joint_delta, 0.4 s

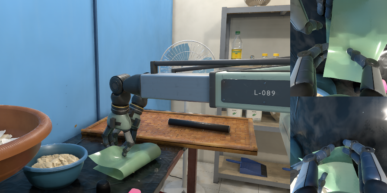R joints 2 82 184 23 -67 110, 719 -110 23, 29 35 -89, -41 -79 -45, 19, tips 0 -19 146, 12 19 147, -12 17 146. L joints -15 87 199 5 -77 3, 681 -23 51, 14 -13 -98, -97 20 -16, 42, tips 0 30 145, 12 -29 147, -12 -29 147. Torso joints 563. Camera 256 807 415, 35 -92 -18, -93 -36 0

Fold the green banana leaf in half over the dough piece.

R500494500500506496515t500500500i500501501m500529505 L495496490486543499513t500507500i500493500m500493500
